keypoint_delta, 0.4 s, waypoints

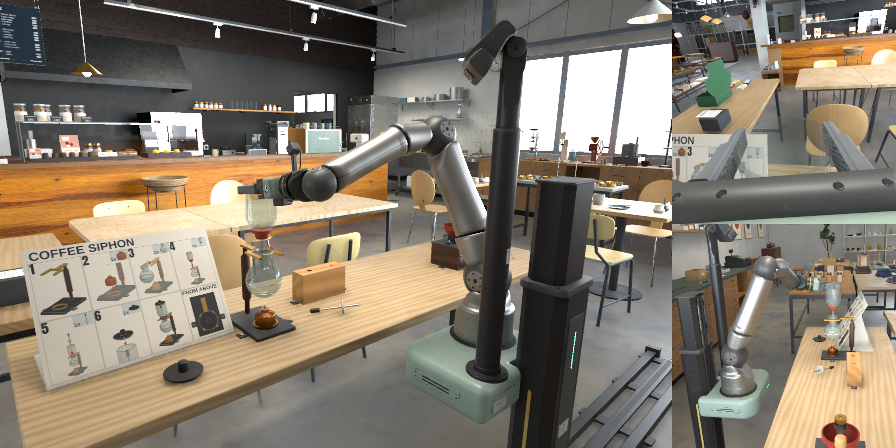R -202 144 1110, -75 13 65, 66 0 75, 79. Base. Camera 525, 0 21 98, 100 -1 0

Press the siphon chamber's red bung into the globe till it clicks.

R500536500507500507494500492 B500500500
